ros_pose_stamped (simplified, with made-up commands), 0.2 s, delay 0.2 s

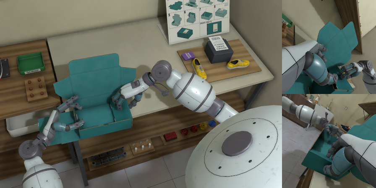R 707 16 874, 2 22 -97, 10 97 22, 31, tips 21 33 154, 30 84 155, 6 85 154. L 709 233 890, -9 -100 -3, -98 9 -18, 82, tips 30 -22 153, 33 -148 145, 9 -102 155. Base. Camera -12 283 1995, 54 -26 -80, -35 -94 7
right_pose: {position: {x: 0.7072, y: 0.0162, z: 0.8738}, orientation: {x: 0.050, y: 0.992, z: 0.112, w: 0.005}}
right_gripper: {position: 0.0312}
right_thumb: {thumb_x: 0.0215, thumb_y: 0.0329, thumb_z: 0.1536}
right_index: {index_x: 0.0299, index_y: 0.0839, index_z: 0.1548}
right_middle: {middle_x: 0.0059, middle_y: 0.0852, middle_z: 0.1545}
left_pose: {position: {x: 0.7092, y: 0.2335, z: 0.8902}, orientation: {x: 0.436, y: -0.570, z: 0.515, w: 0.470}}
left_gripper: {position: 0.0822}
left_thumb: {thumb_x: 0.0297, thumb_y: -0.0220, thumb_z: 0.1531}
left_index: {index_x: 0.0327, index_y: -0.1476, index_z: 0.1454}
left_middle: {middle_x: 0.0089, middle_y: -0.1016, middle_z: 0.1547}
base: {forward: 0.0000, left: 0.0000, turn_left: 0.000}

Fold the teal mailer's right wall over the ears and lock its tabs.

right_pose: {position: {x: 0.7095, y: 0.0186, z: 0.8441}, orientation: {x: 0.050, y: 0.997, z: -0.053, w: -0.004}}
right_gripper: {position: 0.0298}
right_thumb: {thumb_x: 0.0216, thumb_y: 0.0328, thumb_z: 0.1536}
right_index: {index_x: 0.0301, index_y: 0.0830, index_z: 0.1550}
right_middle: {middle_x: 0.0059, middle_y: 0.0835, middle_z: 0.1550}
left_pose: {position: {x: 0.7105, y: 0.2333, z: 0.8795}, orientation: {x: 0.441, y: -0.561, z: 0.512, w: 0.478}}
left_gripper: {position: 0.0858}
left_thumb: {thumb_x: 0.0212, thumb_y: -0.0191, thumb_z: 0.1529}
left_index: {index_x: 0.0325, index_y: -0.1517, index_z: 0.1425}
left_middle: {middle_x: 0.0055, middle_y: -0.0974, middle_z: 0.1545}
base: {forward: 0.0000, left: -0.0001, turn_left: 0.000}
